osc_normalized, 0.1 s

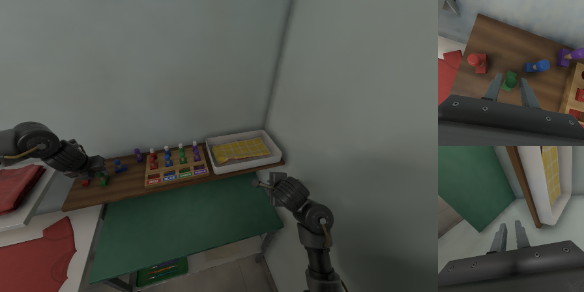R 534 -205 1084, 67 -4 -74, 74 -3 67, 18. L 572 489 1112, 42 15 -89, 34 -94 0, 38. Base. Head 0 41. Camera 134 0 1645, 75 0 -66, 0 -100 0

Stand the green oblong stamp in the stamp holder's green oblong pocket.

[0.000, 0.000, 0.000, 0.000, 0.000, 0.000, 0.66, 0.001, -0.001, -0.017, 0.000, 0.000, 0.000, 0.32, 0.000, 0.000, 0.000, 0.000, 0.000]
